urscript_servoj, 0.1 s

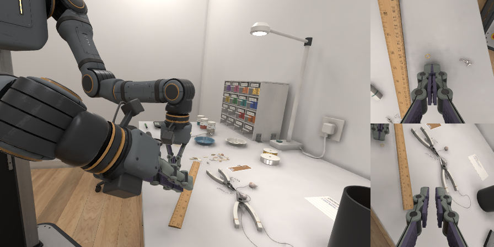R joints 46 -10 33 49 -62 60, 671 66 95, 26 78 -57, 87 8 49, 10. L joints 27 0 69 0 -96 -69, 555 223 17, -2 1 -100, -93 -36 1, 0. Torso joints 724. Camera 822 -195 272, -48 85 -22, 86 51 7
servoj([0.8035, -0.1810, 0.5789, 0.8478, -1.0819, 1.0503]) # right
rq_move(231) # right
servoj([0.4735, 0.0086, 1.1957, -0.0005, -1.6821, -1.2039]) # left
rq_move(255) # left
set_torso([0.724])

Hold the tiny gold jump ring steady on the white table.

servoj([0.8020, -0.1813, 0.5822, 0.8468, -1.0831, 1.0519]) # right
servoj([0.4748, 0.0082, 1.2095, 0.0000, -1.7103, -1.1951]) # left
rq_move(217) # left
